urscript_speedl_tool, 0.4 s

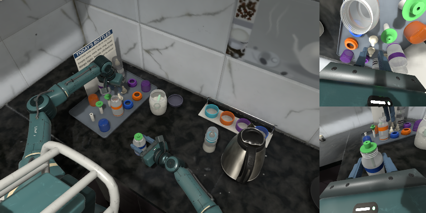R -109 929 583, -70 26 66, 68 0 73, 53. L -234 912 882, 10 96 24, -94 2 34, 32. Base. Camera 998, -2 77 64, 100 2 0

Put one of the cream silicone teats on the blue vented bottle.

speedl(in_tool([0.000, 0.000, 0.000, 0.00, 0.00, 0.00]), a=5) # right
rq_move(149) # right
speedl(in_tool([0.011, -0.002, 0.086, 0.00, 0.00, 0.00]), a=5) # left
rq_move(181) # left
set_base([0.000, 0.000, 0.000])
